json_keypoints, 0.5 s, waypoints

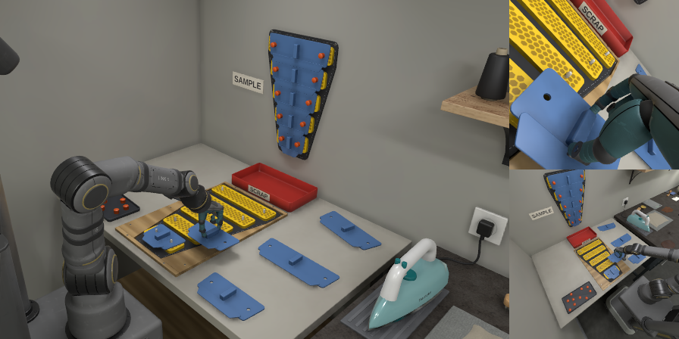R 423 -1 67, 0 -1 -100, 100 -2 0, 27, tips 13 11 105, 13 65 105, 5 37 53. Base. Camera -320 -827 809, 66 60 -44, 69 -73 4
{"arm": {"points": [423.1, 0.0, 187.1, 399.2, -0.2, 67.1, 446.4, -1.2, 67.0], "thumb": [12.6, 11.4, 104.5], "index": [13.0, 65.1, 105.4], "middle": [5.2, 37.1, 53.5]}, "base": [0.0, 0.0, 0.000]}

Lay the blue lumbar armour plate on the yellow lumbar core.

{"arm": {"points": [420.9, 118.1, 181.8, 404.8, 118.6, 61.8, 436.8, 118.0, 61.7], "thumb": [13.3, 22.0, 103.4], "index": [13.9, 54.4, 103.6]}, "base": [0.0, -0.1, 0.000]}
